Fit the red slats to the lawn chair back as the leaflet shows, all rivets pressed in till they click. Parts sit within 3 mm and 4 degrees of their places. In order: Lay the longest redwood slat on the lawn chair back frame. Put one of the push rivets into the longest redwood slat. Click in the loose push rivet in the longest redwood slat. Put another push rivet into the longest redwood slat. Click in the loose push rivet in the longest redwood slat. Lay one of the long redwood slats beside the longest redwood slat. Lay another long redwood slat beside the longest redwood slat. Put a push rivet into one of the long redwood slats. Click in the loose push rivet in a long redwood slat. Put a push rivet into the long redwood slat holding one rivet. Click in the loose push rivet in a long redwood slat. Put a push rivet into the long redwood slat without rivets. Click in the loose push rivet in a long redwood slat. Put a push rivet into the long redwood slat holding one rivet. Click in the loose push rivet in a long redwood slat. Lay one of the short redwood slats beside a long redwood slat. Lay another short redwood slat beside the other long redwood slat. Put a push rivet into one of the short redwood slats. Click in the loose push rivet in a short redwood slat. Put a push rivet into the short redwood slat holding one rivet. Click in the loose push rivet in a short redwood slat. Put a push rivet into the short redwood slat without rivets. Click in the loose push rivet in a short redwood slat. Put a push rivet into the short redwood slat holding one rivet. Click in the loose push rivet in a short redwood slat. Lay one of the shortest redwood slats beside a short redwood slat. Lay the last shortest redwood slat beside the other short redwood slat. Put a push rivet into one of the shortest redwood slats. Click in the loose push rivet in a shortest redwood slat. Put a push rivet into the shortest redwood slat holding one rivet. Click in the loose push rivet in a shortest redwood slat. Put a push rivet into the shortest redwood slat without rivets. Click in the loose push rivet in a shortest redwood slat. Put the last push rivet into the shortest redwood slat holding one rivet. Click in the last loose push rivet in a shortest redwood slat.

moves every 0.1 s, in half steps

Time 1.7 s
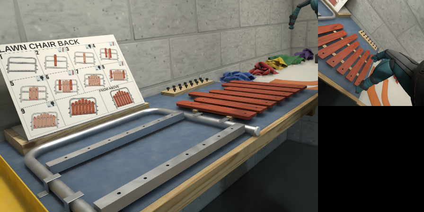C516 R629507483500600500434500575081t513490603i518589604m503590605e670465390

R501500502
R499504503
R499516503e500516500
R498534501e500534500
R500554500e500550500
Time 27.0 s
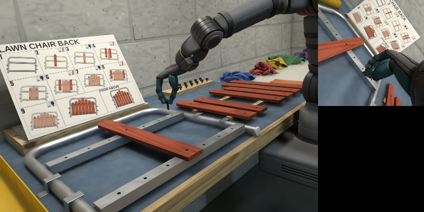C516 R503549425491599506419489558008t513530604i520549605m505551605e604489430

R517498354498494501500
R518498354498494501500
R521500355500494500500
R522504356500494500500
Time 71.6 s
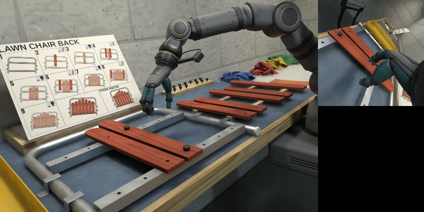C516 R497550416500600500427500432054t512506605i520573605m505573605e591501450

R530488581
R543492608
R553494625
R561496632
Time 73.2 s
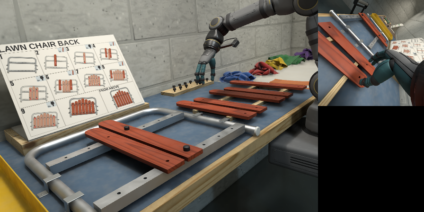C516 R542548490499600500426499433054t512506605i520573605m505573605e620489461

R612500604
R615498600
R617500595
R619500591
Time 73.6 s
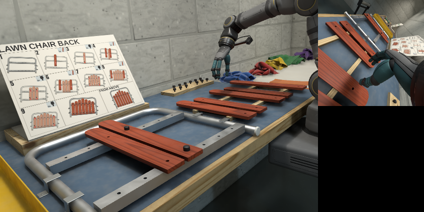C516 R563548508499600500426499433054t512506605i520573605m505573605e623489464

R622500588
R627500583
R628500578501502497500
R631500575
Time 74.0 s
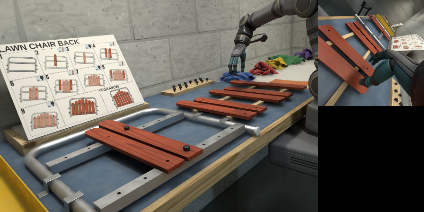C516 R583548522499600500426500433054t512506605i520573605m505573605e625490468

R631502570
R632510567
R630522562
R614542552
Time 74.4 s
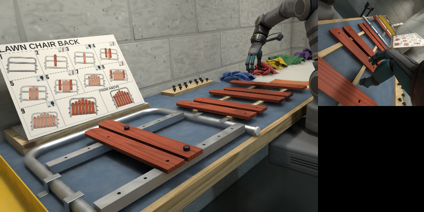C516 R605550532500600500426500433054t512506605i520573605m505573605e628492474

R592558540
R559558525500500500500
R533548513
R513530505
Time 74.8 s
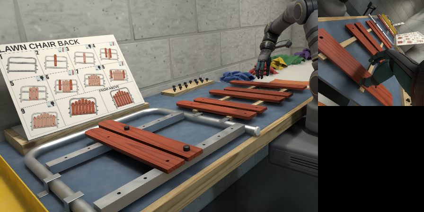C516 R615559536500600500426500433054t512506605i520573605m505573605e630495480

hold
hold
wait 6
R497500499
hold
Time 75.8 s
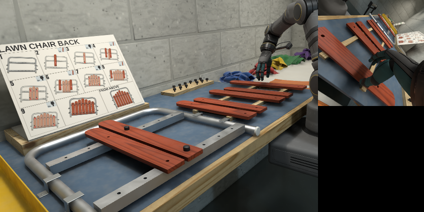C516 R615560536500600500426500433054t512506605i520573605m505573605e630495480

hold
hold
hold
R501510502
R501522502
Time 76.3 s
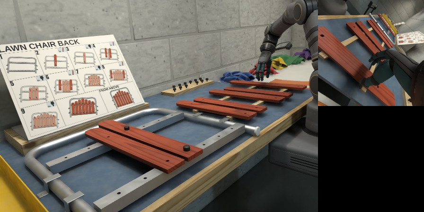C516 R615561536500600500426500433054t512506605i520573605m505573605e630495480

R502532499
R500534500
R500530500
R500522500
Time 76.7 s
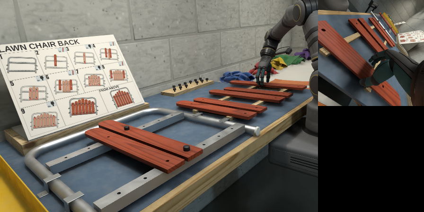C516 R615566536500600500426500433054t512506605i520573605m505573605e630496482

hold
R500506500
hold
hold
hold
